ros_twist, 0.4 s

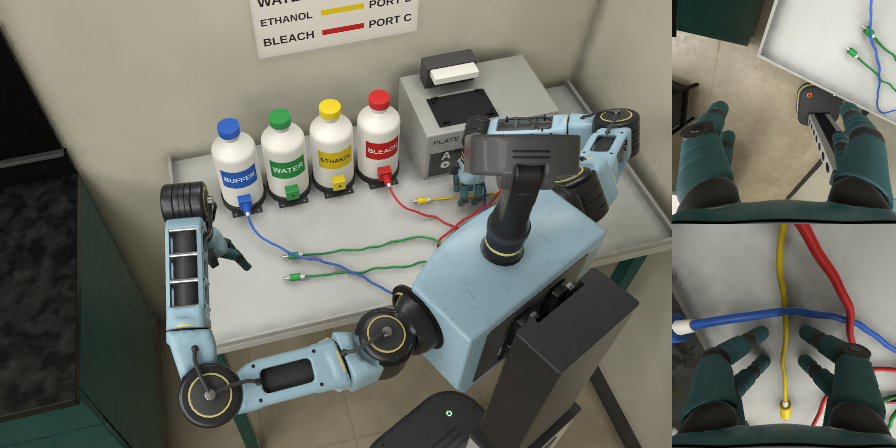R 407 -352 15, 0 0 -100, -84 54 0, 31, tips 19 -23 131, 19 24 131, -19 24 131, -19 -24 131. L 409 366 316, 0 0 -100, 0 -100 0, 112, tips 19 66 131, 19 -66 131, -19 -66 131, -19 66 131. Base. Camera -270 556 1325, 50 -35 -79, -62 -79 -4

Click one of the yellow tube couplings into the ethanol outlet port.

right_twist: {linear: {x: 0.028, y: 0.038, z: 0.002}, angular: {x: 0.00, y: 0.00, z: 0.02}}
right_gripper: {position: 0.031}
right_thumb: {thumb_x: 0.000, thumb_y: 0.000, thumb_z: 0.000}
right_index: {index_x: 0.000, index_y: 0.000, index_z: 0.000}
right_middle: {middle_x: 0.000, middle_y: 0.000, middle_z: 0.000}
right_ring: {ring_x: 0.000, ring_y: 0.000, ring_z: 0.000}
left_twist: {linear: {x: 0.000, y: 0.000, z: 0.000}, angular: {x: 0.00, y: 0.00, z: 0.00}}
left_gripper: {position: 0.112}
left_thumb: {thumb_x: 0.000, thumb_y: 0.000, thumb_z: 0.000}
left_index: {index_x: 0.000, index_y: 0.000, index_z: 0.000}
left_middle: {middle_x: 0.000, middle_y: 0.000, middle_z: 0.000}
left_ring: {ring_x: 0.000, ring_y: 0.000, ring_z: 0.000}
cmd_vel: {linear: {x: 0.000, y: 0.000}, angular: {z: 0.000}}
